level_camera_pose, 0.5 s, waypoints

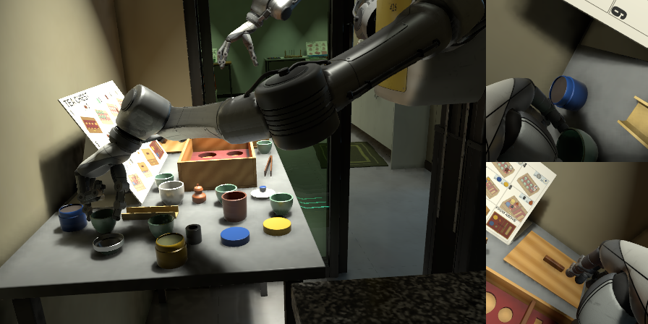R -19 88 1477, 0 100 0, -100 0 -1, 104, tips 9 -10 133, 25 112 135, 7 113 135, -11 113 131. L -305 327 745, -1 94 -35, 97 -7 -22, 28, tips 13 -19 134, 16 -80 135, 6 -47 75, -11 -43 67. Base. Camera 372, -2 30 95, 100 5 0
R495522619500600500400500499104t500500500i500500500m500500500r500500500 L424582436499594465597493478028t500500500i500500500m500500500r500500500 B500500500

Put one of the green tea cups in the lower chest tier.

L434569452495594465595493469014t501487498i501513498m501500494r500499495
